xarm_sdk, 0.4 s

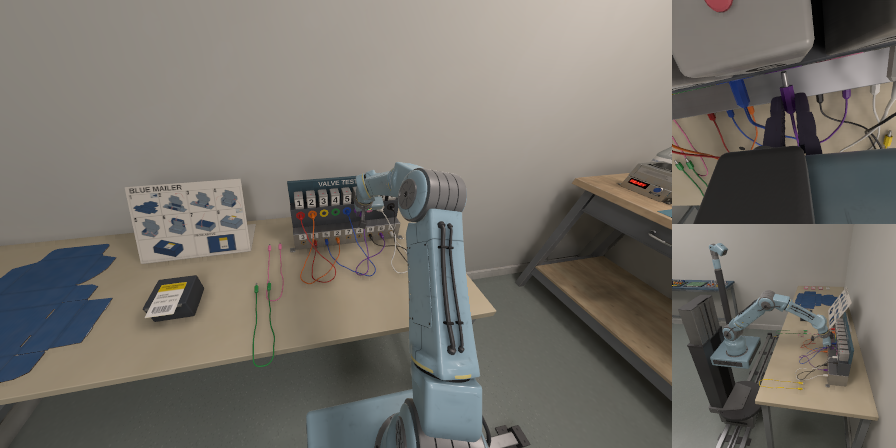R 744 -50 152, 45 0 -89, 0 -100 0, 11. Base. Camera 26 170 671, 78 -14 -61, -17 -99 0
arm.set_servo_cartesian([744.0, -49.8, 151.8, -179.9, -26.5, -0.3])
arm.set_gripper_position(134)
base.move(0.0, 0.0, 0.0)

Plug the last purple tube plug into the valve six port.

arm.set_servo_cartesian([767.0, -49.3, 152.9, -179.9, -26.6, -0.3])
arm.set_gripper_position(0)
base.move(0.1, -0.1, 0.0)
